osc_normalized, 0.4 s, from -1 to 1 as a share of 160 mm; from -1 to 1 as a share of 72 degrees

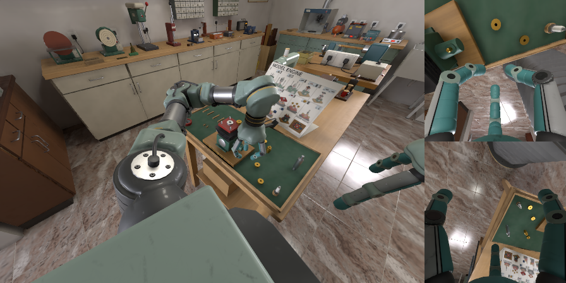R 383 -3 292, 0 0 -100, 0 100 0, 142, tips 0 -82 147, 71 41 147, -71 41 147. L 361 304 130, 0 -1 -100, 35 -94 0, 38, tips 0 27 147, 23 -13 146, -23 -14 146. Base. Head 59 45. Camera 68 72 542, 37 61 -70, 85 -52 0

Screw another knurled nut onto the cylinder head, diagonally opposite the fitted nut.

[0.000, 0.000, 0.000, 0.000, 0.000, 0.000, -1.00, 0.000, 0.000, 0.000, 0.000, 0.000, 0.000, 0.000, 0.000, 0.000, 0.077, -0.221, -0.160, 0.003, 0.000, 0.454, 0.46, 0.000, 0.000, 0.000, 0.000, 0.000, 0.000, 0.000, 0.000, 0.000, 0.000, 0.000, 0.000, 0.000, 0.000]
